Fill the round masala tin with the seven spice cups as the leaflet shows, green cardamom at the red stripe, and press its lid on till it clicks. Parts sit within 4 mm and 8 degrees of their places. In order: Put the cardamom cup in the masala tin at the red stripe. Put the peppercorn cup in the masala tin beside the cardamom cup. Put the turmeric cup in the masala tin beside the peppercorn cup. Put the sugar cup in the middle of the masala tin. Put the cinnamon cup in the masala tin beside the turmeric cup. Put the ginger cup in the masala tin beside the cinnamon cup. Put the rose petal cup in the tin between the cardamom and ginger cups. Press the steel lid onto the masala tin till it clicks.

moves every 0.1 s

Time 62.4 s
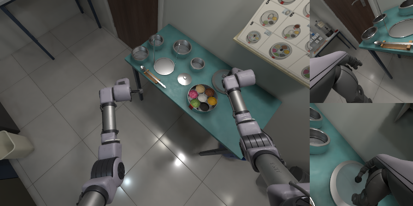C569 R611699360500600500542501591025t515518624i523572625m505543574r489540566l473537560e590639257 L460697342500600500527500404096t515512623i526395624m505394625r484394622l460398603e460640237

Rt500505500i500497500
Rt500500501i500503501
Rm500500501l500500501
Rt500498500
Ri500501500
R499500500
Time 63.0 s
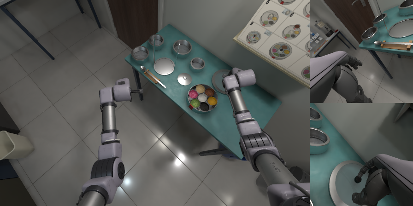C569 R611699360500600500542500591025t515518624i523574626m505543575r489540566l473537560e590639257 L460697342500600500527500404096t515512623i526395624m505394625r484394622l460398603e460640237

hold
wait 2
B502496500
B508486500
B514475500
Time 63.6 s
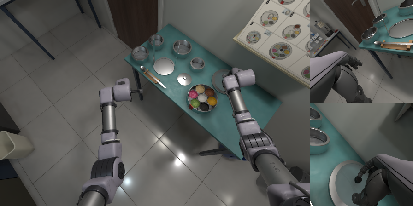C569 R611699359500600499542501591026t515518624i523574626m505543575r489540566l473537560e590639258 L460697341499600500527500404096t515512623i526395624m505394625r484394622l460398603e460640237

B517471500
B514477500
B507489500
hold
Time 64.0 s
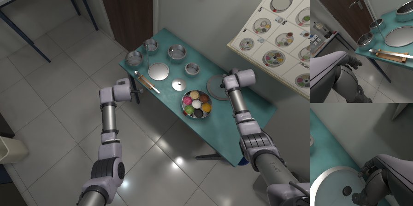C569 R611699360500600500542500591026t515518624i523574626m505543575r489540566l473537560e590639257 L461697342500600500527500404096t515512623i526395624m505394625r484394622l460398603e460640236

hold
hold
hold
hold
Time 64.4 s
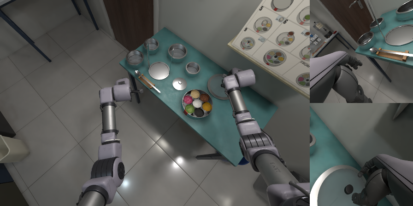C569 R611699360500600500542500591026t515518624i523574626m505543575r489540566l473537560e590639257 L460697342500600500527500404096t515512623i526395624m505394625r484394622l460398603e460640237

hold
R500508500
R499515501
R498519501
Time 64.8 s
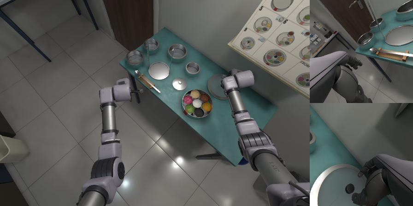C569 R611702360500600499542501591026t515518624i523574626m505543575r489540566l473537560e589639258 L461697342500600500527500404096t515512623i526395624m505394625r484394622l460398603e460640237

R499518501t500502500i500497500
R500518500t500505500i500495500
R500516500t500507500i499494500
R500514500t500509500i499492500
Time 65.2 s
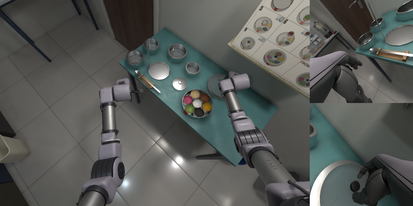C569 R611709360500600499542501591020t515522624i523570626m505543575r489540566l473537560e585639261 L460697342500600500527500404096t515512623i526395624m505394625r484394622l460398603e460640237

R500511500t500510500
R500506500t500506500i499494500
Rt500501500i499496499m500500499
Rt502512496i499485494m500500497r500500498l500500498
Rt503525490i498474488r500500497l500500497
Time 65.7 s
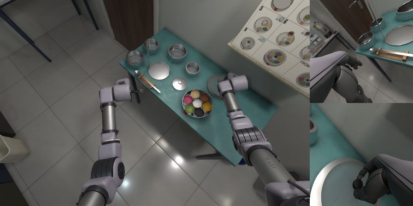C569 R611712360500600500542500591010t515528624i522563626m505544574r489540565l473537560e584638262 L460697342500600500527500404096t515512623i526395624m505394625r484394622l460398603e460640237

Rt504532487i498470485m500500497
Rt504531487m500500497r500500497l500500497
R500497500t505531487i498470485m500500497r500500497
R500492500m500500497l500500498
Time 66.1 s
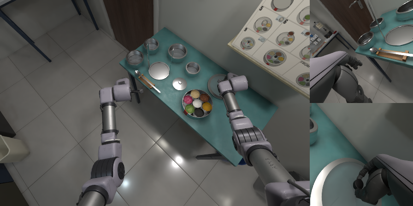C569 R611712360500600500542500591008t512530623i522562625m505544570r489540562l473537556e584639262 L460697342500600500527500404096t515512623i526395624m505394625r484394622l460398603e460640237

R500483500m500500497r500500497l500500498
R500474500
R493470496500498500500t510530488i498469485m500500497r500501497l500501498
R482472488500496500500
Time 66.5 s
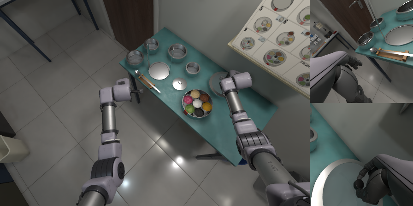C569 R610703360500600500542500591007t511531623i522562625m505544567r489540558l473538554e588640258 L460697342500600500527500404096t515512623i526395624m505394625r484394622l460398603e460640237

R471479479500494500500t510529488i498470485m500500497r500501498l500501498
R465488475500492500500t509528489i497471486m500501498r500501499
R462494473500491501500t509526490i498473487m500501498r500501499l500501498
R461498473500491501500i498474488r500502499
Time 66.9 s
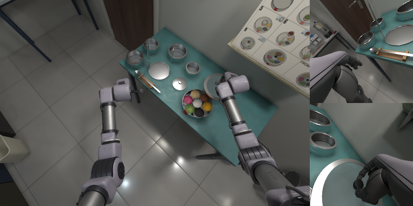C569 R597696350500600500532499595008t512530623i522562625m505544564r488542557l473539552e589645245 L460697342500600500527500404096t515512623i526395624m505394625r484394622l460398603e460640237

R461500473499492500500t508525491l500501499
R461501474499492500500t508524491i498475489l500501500
R461500474500492501500
R462500474500492501500
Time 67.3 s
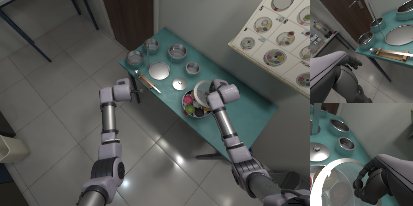C569 R580696339500600500521500598009t514529624i522562625m505545563r488543556l472540551e583650233 L460697342500600500527500404096t515512623i526395624m505394625r484394622l460398603e460640237

R465501475500492500500t506525491
R468501478500493500500i498474488
R474502482500494501500
R482503488499496501500
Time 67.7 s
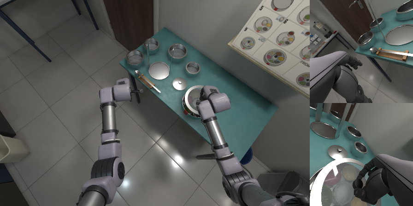C569 R567697329500600501511499599009t515529624i522562625m505545563r488543556l472540551e574653224 L460697342500600500527500404096t515512623i526395624m505394625r484394622l460398603e460640237

R490503493499497500500
R496501497t505526490
hold
hold
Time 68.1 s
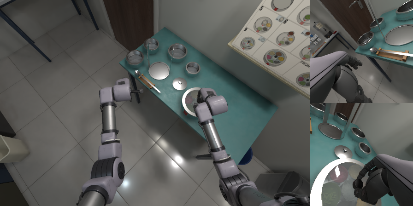C569 R564698327500600500508500600009t514529624i522562625m505545563r488543556l472540551e572653223 L460697342500600500527500404096t515512623i526395624m505394625r484394622l460398603e460640237

Rt506527490i498473487
R500500501i498472487
R501502500
R501504500
R501506500
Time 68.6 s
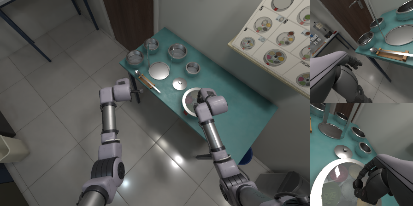C569 R565699327500600500508500600009t514529624i522562625m505545563r488543556l472540551e572653223 L460697342500600500527500404096t515512623i526395624m505394625r484394622l460398603e460640237

R500506500
R500506500
R500507499
R500509499
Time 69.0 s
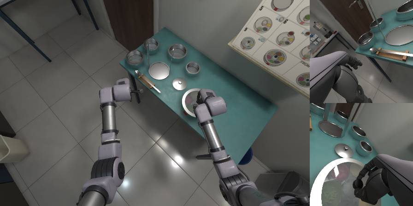C569 R565702327500600500508500600009t514529624i522562625m505545563r488543556l472540551e572653222 L460697342500600500527500404096t515512623i526395624m505394625r484394622l460398603e460640237

R500509498
R500512496t507527490i498474488
R500516495
R500519494t504527490
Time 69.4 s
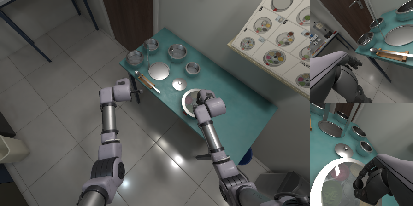C569 R565702328500600501508499600009t514528624i522561625m505545563r488543556l472540551e572654222 L461697342500600500527500404096t515512623i526395624m505394625r484394622l460398603e460640237

R500520493t504530488i498472486
Rt505532488i498472486
Rt506533487i498472486
R501517492498500500500
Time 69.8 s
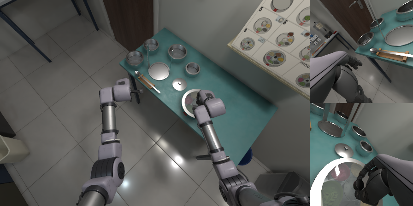C569 R564703328500600502508498600010t512527624i522559624m505545563r488543556l472540551e572654221 L461697342500600500527500404096t515512623i526395624m505394625r484394622l460398603e460640236

hold
R500513493
R500506495
R500501497
